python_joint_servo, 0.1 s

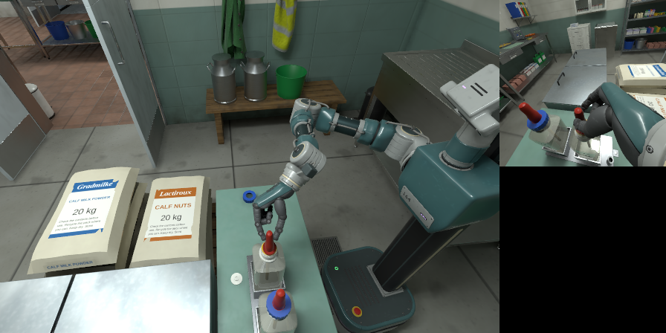R joints 96 39 -79 109 60 -62 106, 591 43 308, 16 67 -72, 97 -23 1, 7, tips 16 30 124, 16 59 126, 7 44 67, -10 42 59, -22 40 53. Torso joints 595. Camera 699 354 890, -14 -69 -71, -97 22 -2
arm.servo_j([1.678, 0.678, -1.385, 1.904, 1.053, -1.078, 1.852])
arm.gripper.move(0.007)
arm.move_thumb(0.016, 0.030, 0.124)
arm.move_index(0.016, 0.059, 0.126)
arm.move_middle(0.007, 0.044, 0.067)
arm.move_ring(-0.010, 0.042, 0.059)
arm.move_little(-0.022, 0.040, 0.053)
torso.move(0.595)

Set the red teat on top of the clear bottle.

arm.servo_j([1.677, 0.677, -1.386, 1.903, 1.052, -1.077, 1.852])
arm.gripper.move(0.000)
arm.move_thumb(0.016, 0.033, 0.123)
arm.move_index(0.016, 0.056, 0.125)
arm.move_middle(0.007, 0.044, 0.066)
arm.move_little(-0.021, 0.040, 0.053)
